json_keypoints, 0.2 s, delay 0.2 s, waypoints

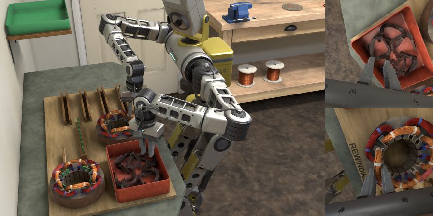R 302 55 119, 10 0 -99, 99 2 10, 12. L 310 380 172, 0 0 -100, 72 -69 0, 21. Base. Camera 509 1409 1028, -20 -81 -54, -97 25 -1
{"right": {"points": [289.8, 54.9, 238.6, 286.3, 54.5, 117.6, 318.2, 55.3, 120.9]}, "left": {"points": [309.9, 379.9, 292.0, 324.2, 365.6, 172.0, 294.8, 393.7, 172.0]}, "base": [0.0, 0.0, 0.000]}

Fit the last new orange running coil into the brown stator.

{"right": {"points": [289.2, 54.5, 217.0, 292.4, 54.8, 96.6, 312.4, 55.1, 98.8]}, "left": {"points": [308.7, 380.0, 292.5, 324.2, 365.5, 172.6, 294.7, 393.6, 172.3]}, "base": [0.2, -0.2, 0.000]}
